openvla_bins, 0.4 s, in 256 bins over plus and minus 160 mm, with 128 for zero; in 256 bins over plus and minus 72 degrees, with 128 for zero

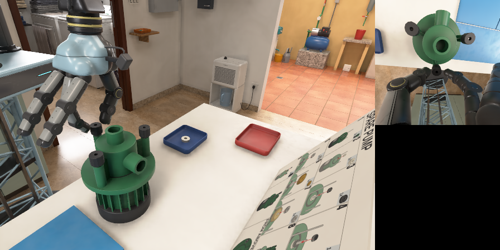R -203 -13 508, -8 90 43, -50 33 -80, 30, tips 0 -28 176, 30 125 157, 0 25 178, -30 124 157. Base. Camera 467, 3 -86 -51

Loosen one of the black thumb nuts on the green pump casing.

127 130 129 128 193 161 50 128 128 128 128 128 128 128 128 128 128 128 128 128 128 128
